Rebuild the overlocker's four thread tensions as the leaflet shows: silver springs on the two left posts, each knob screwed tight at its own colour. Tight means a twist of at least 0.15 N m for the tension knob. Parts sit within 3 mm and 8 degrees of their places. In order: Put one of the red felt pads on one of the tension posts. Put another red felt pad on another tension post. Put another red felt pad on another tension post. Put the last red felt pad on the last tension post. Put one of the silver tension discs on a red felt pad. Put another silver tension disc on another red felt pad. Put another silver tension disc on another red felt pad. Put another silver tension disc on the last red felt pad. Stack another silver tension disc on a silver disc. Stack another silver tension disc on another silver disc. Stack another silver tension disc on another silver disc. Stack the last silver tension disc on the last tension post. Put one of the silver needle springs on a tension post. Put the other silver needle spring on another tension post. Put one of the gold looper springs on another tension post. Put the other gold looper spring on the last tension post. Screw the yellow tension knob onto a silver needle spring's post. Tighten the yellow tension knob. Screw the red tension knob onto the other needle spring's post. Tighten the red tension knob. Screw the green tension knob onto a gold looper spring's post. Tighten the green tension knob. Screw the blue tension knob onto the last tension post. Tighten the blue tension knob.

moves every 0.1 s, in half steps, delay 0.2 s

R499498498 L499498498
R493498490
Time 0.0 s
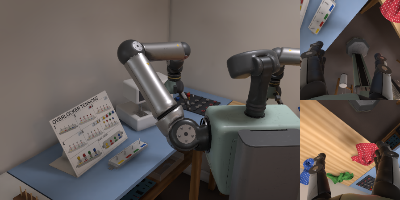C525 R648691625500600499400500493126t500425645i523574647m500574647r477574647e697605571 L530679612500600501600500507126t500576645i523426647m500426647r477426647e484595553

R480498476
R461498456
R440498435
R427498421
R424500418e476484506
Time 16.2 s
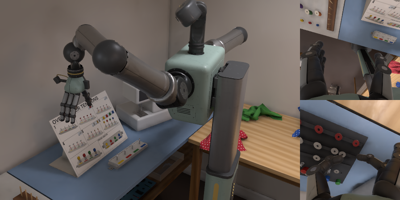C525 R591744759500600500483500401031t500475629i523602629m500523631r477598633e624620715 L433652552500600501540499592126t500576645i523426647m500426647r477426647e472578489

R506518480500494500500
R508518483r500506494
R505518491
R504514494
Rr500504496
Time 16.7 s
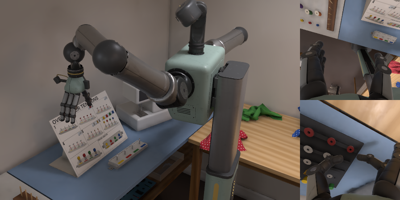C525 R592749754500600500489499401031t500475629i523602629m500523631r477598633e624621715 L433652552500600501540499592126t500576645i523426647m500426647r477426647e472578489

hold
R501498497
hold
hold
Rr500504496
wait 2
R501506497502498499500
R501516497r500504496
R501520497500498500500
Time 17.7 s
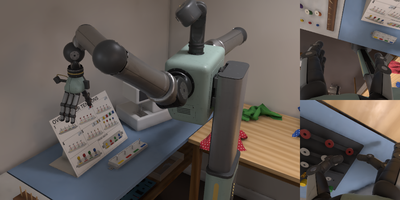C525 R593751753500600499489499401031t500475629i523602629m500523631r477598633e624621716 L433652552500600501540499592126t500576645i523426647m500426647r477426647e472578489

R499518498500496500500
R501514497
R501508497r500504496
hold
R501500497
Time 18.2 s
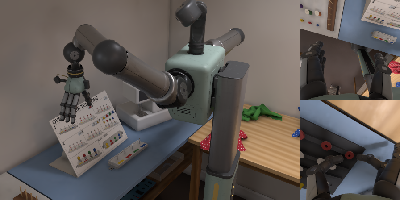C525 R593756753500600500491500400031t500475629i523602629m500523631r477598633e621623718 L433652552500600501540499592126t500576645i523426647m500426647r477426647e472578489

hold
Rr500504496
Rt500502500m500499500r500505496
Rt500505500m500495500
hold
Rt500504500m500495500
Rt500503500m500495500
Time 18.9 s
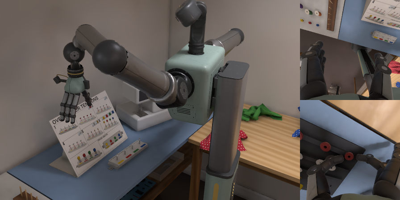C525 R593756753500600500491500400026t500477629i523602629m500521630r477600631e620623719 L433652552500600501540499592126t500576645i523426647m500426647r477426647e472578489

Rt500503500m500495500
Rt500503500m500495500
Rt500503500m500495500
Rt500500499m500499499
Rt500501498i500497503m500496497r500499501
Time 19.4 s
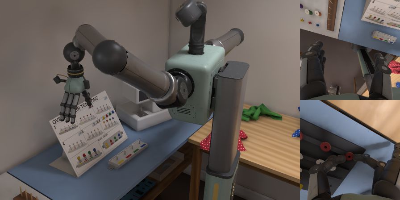C525 R593756753500600500491500400016t500481629i523602629m500514631r477602630e621623719 L433652552500600501540499592126t500576645i523426647m500426647r477426647e472578489

Rt500502498i500495504r500495504
R500494500t500503498i500494505m500495498r500493506
R501488497t500503499i500494505r500493506
R501474497i500494505m500496499r500494505e519494485
R499456498t500503499i500493505
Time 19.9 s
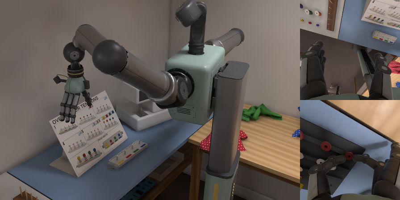C525 R593756753500600500491500400015t500481628i523598633m500513630r477597634e621623718 L433652552500600501540500592126t500576645i523426647m500426647r477426647e472578489

R493430490t500504499i500493504m500495498
R480410476i500493504
R455416454i500493504 L500500496
R432434436
R418452425498498501500i500495503e503500497
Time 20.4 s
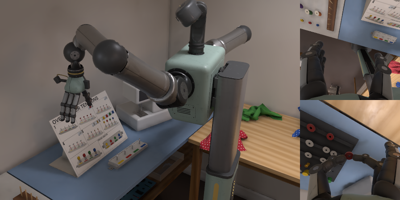C525 R589739750500600500491500400014t500481629i523588640m500513630r477591639e628618712 L434652552500600501540500592126t500576645i523426647m500426647r477426647e472578489

R414466420e492510510
R412480417e478516523
R412490417e460524538
R412496417
R408498418
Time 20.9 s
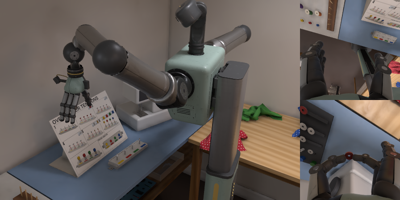C525 R564729727500600500492500400014t500482629i523582643m500513630r477590639e625619714 L433653552500600501540500592126t500576645i523426647m500426647r477426647e473579489

R409502416
R408498417500498500500
R408498418
R408498418
R412498417498500501500e360554535
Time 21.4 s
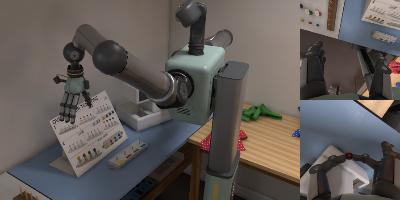C525 R541729707500600500493500400014t500482629i523582643m500513630r477590639e607627727 L433653552500600501540500592126t500576645i523426647m500426647r477426647e473578489

R413498410e347540525
R419500407e334522511
R422500404500498500500e323498496
R425498402e320470480
R427496401e322452460
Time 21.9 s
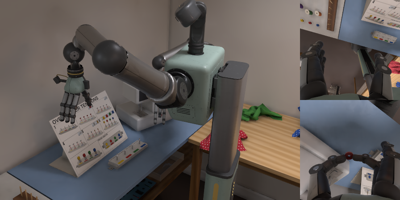C525 R517729683500600500494500400014t500482629i523582643m500513630r477590639e568639735 L433653552500600501540500592126t500576645i523426647m500426647r477426647e473578489

R429500400e329446437 Le497500503
R430504402e348462426
R430510402e375492416
R430514402498498501500e395512418
R431514404
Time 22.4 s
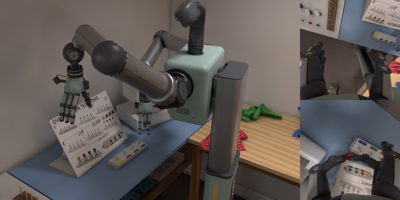C525 R497730657500600501494501400014t500482629i523582643m500513630r477590639e521629722 L433653551500600501540499592126t500576645i523426647m500426647r477426647e473578489

R430514402
R431514404
R432516403498498501500
R436514412e451514410
R444514424e461508419
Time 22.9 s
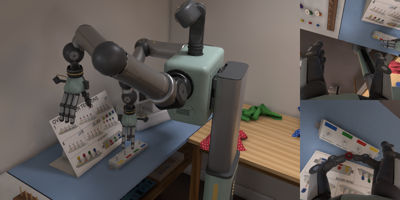C525 R477735630500600500495500400014t500482629i523582643m500513630r477590639e496633696 L433653551500600501540499592126t500576645i523426647m500426647r477426647e473579489

R456516441
R470518457
R481518473
R496520491
R500512500
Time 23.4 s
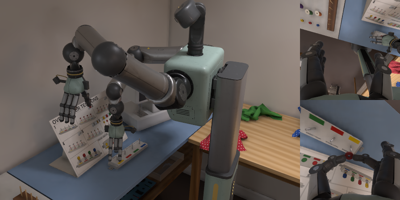C525 R463740612500600500496500400014t500482629i523582643m500513630r477590639e486638674 L433653551500600501540499592126t500576645i523426647m500426647r477426647e473579489

hold
hold
hold
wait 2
R504498505
hold
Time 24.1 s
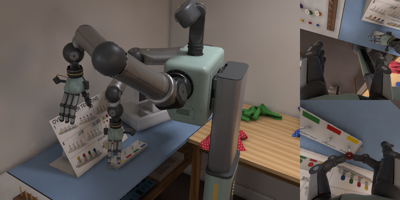C525 R463742612500600500496500400014t500482629i523582643m500513630r477590639e486639674 L433653551500600501540499592126t500576645i523426647m500426647r477426647e473579489

hold
hold
hold
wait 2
R504502500
R504506500
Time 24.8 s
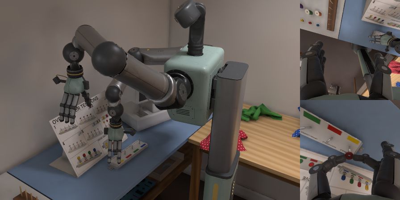C525 R463742612500600500496500400014t500482629i523582643m500513630r477590639e486639674 L433653551500600501540499592126t500576645i523426647m500426647r477426647e473579489

R504508498
R504510498
R504510500
R503508501
R501504502
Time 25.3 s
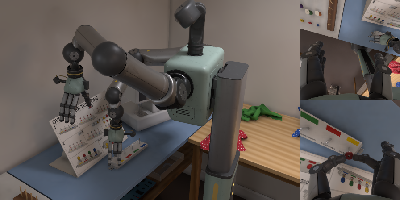C525 R464744612500600500496500400014t500482629i523582643m500513630r477590639e486641674 L433653551500600501540499592126t500576645i523426647m500426647r477426647e473579489

R503504501
R503504501
R503506501
R503508501
R503510501
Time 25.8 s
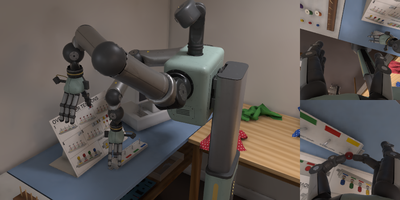C525 R464746612500600500496500400014t500482629i523582643m500513630r477590639e486642674 L433653551500600501540499592126t500576645i523426647m500426647r477426647e473579489

R503510501
R503508501
R503508501
R503508501
R503508501
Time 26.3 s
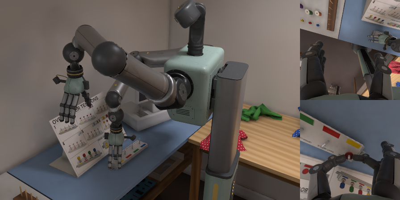C525 R464749612500600500496500400014t500482629i523582643m500513630r477590639e486643673 L433653551500600501540499592126t500576645i523426647m500426647r477426647e473579489

R503508501
R503510501
R503510501
R503508501
R503508501
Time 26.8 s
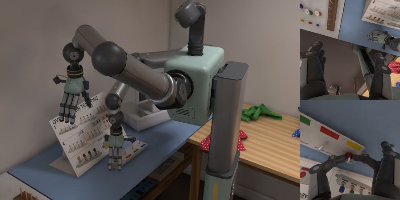C525 R464752612500600500496500400014t500482629i523582643m500513630r477590639e486645673 L433653551500600501540499592126t500576645i523426647m500426647r477426647e473579489

R503508501
R503506501
R501504502
hold
R503498501
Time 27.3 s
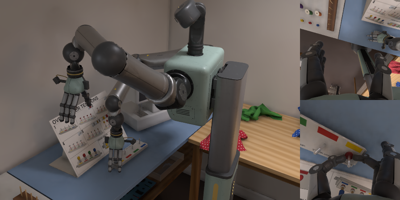C525 R464754612500600500496500400014t500482629i523582643m500513630r477590639e487647672 L433653551500600501540499592126t500576645i523426647m500426647r477426647e473579489

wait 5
Rm500496498
Rt500501499m500498499r500501500
Rt500499500m500501500
hold
Rt500498500r500500501
Rt500497500i500508496m500505500r500504497
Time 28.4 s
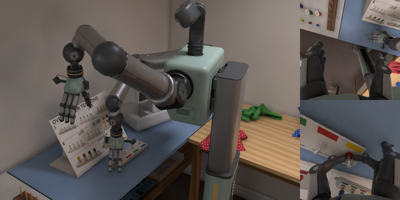C525 R464754612500600500496500400015t500481629i523582643m500514630r477590639e487647672 L433653551500600501540499592126t500576645i523426647m500426647r477426647e473579489

Rt500494500i500513492m500508500r500508494
Rt500494500i500513491m500509500r500508493
Rt500496500i500511492
Ri500509493r500507494
Rm500501500
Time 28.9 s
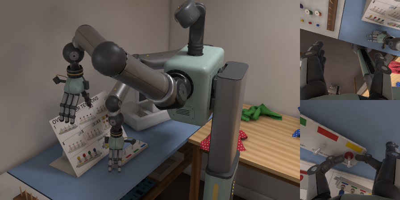C525 R464754612500600500496500400026t500477629i523593637m500520630r477595636e487647672 L433653551500600501540499592126t500576645i523426647m500426647r477426647e473579489

Ri500503497
Ri500502498
Rr500503497
R503494501
R503480501
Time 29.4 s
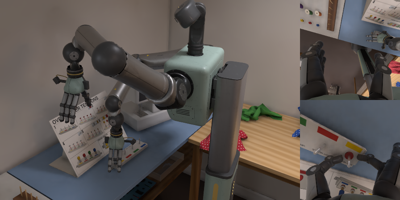C525 R464754612500600500496500400031t500475629i523602630m500524630r477600631e487647672 L433653551500600501540499592126t500576645i523426647m500426647r477426647e473579489

R503462503r500504497
R510434513500498500500
R523416527r500503497
R543430555500498500500r500501499
R562458584500496500500e532454582
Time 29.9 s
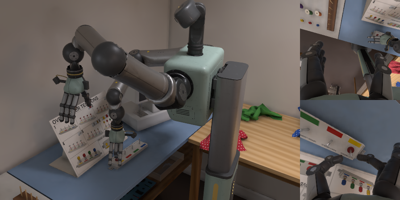C525 R465743614500600500497500400031t500475629i523602629m500524630r477603629e487642675 L433653551500600501540499592126t500576645i523426647m500426647r477426647e473579489

R572474597e542444589
R575480598499498498500e551458589
R575482598501496497500e565474591 Le497498503
R572480597e576478591
R573482599500498500500e587480590 Le498502505
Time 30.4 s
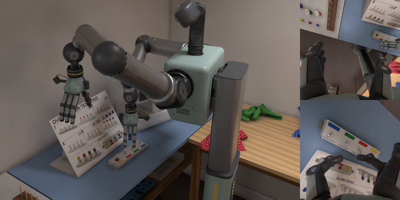C525 R482733637499600499499499400031t500475629i523602629m500524630r477603629e497629698 L433652551500600501540499592126t500576645i523426647m500426647r477426647e473579489

R576482600500496500500
R575488598
R576496602502496499500
R574496601502496499500
R576500600
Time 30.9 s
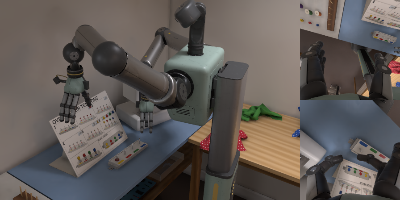C525 R502729664499600499502499400031t500475629i523602629m500524630r477603629e523624723 L433653551500600501540499592126t500576645i523426647m500426647r477426647e473579489

R577500597502498499500
R578498594502496499500
R585498591
R588500583500498500500
R593502579502496499500
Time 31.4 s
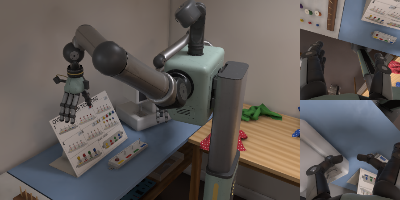C525 R522729691500600500506500400031t500475629i523602629m500524630r477603629e567627736 L433653552500600501540499592126t500576645i523426647m500426647r477426647e473579489

R594500576502496499500e652526447
R594500576e634504437 Le499498503
R597500579502498499500e612478437
R596498582502496499500e589468440
R592498583502496499500e569464445 Le499498503
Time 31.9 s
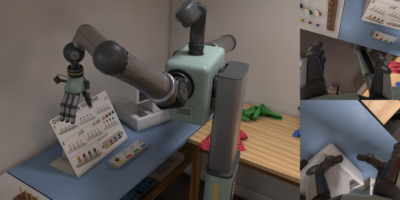C525 R547729713499600499508499400031t500475629i523602629m500524630r477603629e612633724 L433653552500600501540499592126t500576645i523426647m500426647r477426647e473579489

R591500584502496499500
R589502585502496499500
R585508582
R586518584502498499500e518496481
R584528580502496499500e507502492
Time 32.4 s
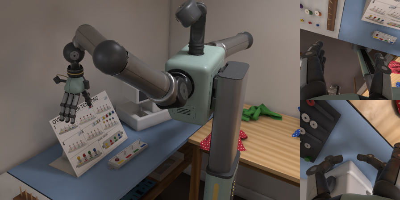C525 R575730739500600499512499401031t500475629i523602629m500524630r477603629e632625708 L433652552500600501540499592126t500576645i523426647m500426647r477426647e473578489

R584534580e497502503
R581540578502496499500e487502515
R574544572e481508522
R557548553503498501500e479512522
R534552533503498501500e477518521
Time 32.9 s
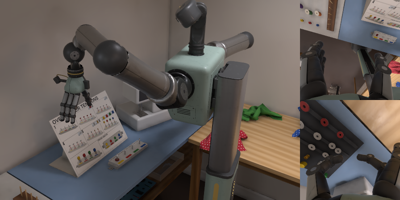C525 R595739759500600499515499401031t500475629i523602629m500524630r477603629e631625709 L433652552500600501540499592126t500576645i523426647m500426647r477426647e473578489

R517544514
R505530502
R501512497
R498502496500500500500
hold
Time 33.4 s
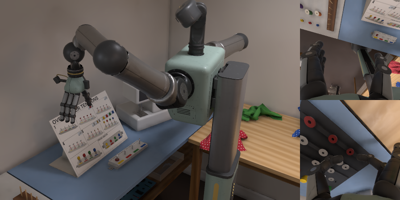C525 R601751765500600500516500401031t500475629i523602629m500524630r477603629e626629714 L433652552500600501540500592126t500576645i523426647m500426647r477426647e473579489

hold
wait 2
R500498496
R499498494
hold
hold
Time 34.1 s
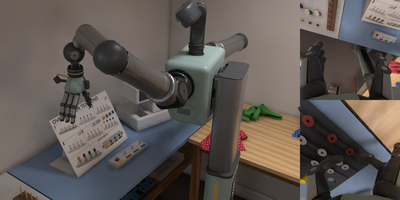C525 R601751765500600500516500401031t500475629i523602629m500524630r477603629e625629715 L433652552500600501540500592126t500576645i523426647m500426647r477426647e473578489

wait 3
R501506497
R501516497500498500500
R502518499500496500500
R502516499
R501512497
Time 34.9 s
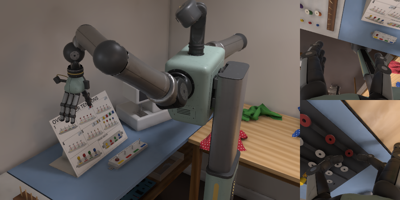C525 R601754765500600499517499402031t500475629i523602629m500524630r477603629e624630716 L433652552500600501540499592126t500576645i523426647m500426647r477426647e473578489

R501508497
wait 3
Rt500504500m500497500
Rt500505500m500495500
hold
Rt500504500m500495500
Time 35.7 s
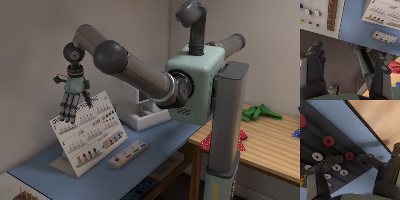C525 R601756765500600499518500402030t500475629i523602629m500523630r477603629e623630717 L433652552500600501540499592126t500576645i523426647m500426647r477426647e473578489

Rm500495500
Rt500503500m500495500
Rt500503500m500495500
Rt500504500m500495500
Rt500500499i500499501m500498499r500499501
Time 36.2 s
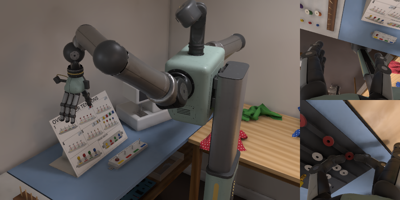C525 R601756765500600499518500402018t500480629i523602629m500516630r477603629e623630717 L433652552500600501540500592126t500576645i523426647m500426647r477426647e473578489

R501500497t500502498i500495504m500495497r500494505
R501498497i500494505
R499494498t500504498i500494505m500494498r500494505
R502482499i500494505r500494505
R502464499i500493505r500494505
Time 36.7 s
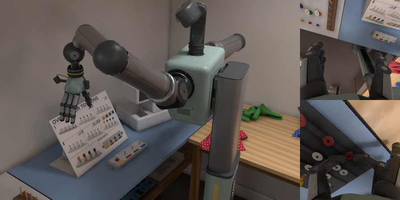C525 R601756765500600499518500402016t500481629i523598633m500514630r477598633e623630717 L433652552500600501540499592126t500576645i523426647m500426647r477426647e473578489

R492442486i500493505r500493505e531484475
R473420468500498500500i500493504r500496503e541478464
R453420449i500494504e538480463
R430438428500498500500i500495503r500498501e525488473
R417452417500496500500i500495503r500499500
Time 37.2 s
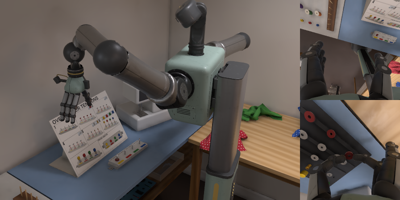C525 R597742761500600500518500402016t500481629i523588640m500514631r477591639e631625709 L433652552500600501540500592126t500576645i523426647m500426647r477426647e473578489

R412458412
R413468410498498501500i500498501r500498501e495502504
R413478410498496501500i500499500r500495503e484508518
R413486410e468514532
R409492409498496501500
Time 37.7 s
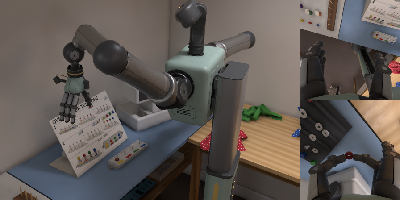C525 R576731740500600501521501402015t500481629i523583643m500514631r477589639e633624708 L433653552500600501540500592126t500576645i523426647m500426647r477426647e473579490

R409498409
R406498413498498501500
R405500416498498501500
R402498415500496500500
R402498415500496500500
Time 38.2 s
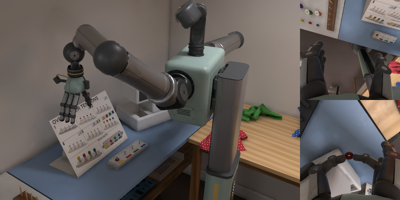C525 R552729716500600500524500403015t500481629i523582643m500514631r477584642e618628720 L433652552500600501540500592126t500576645i523426647m500426647r477426647e473579489

R405498416e348524551
R408498412498498501500
R412498406e331512519
R416500397498496501500e315496498
R421498397e313470479
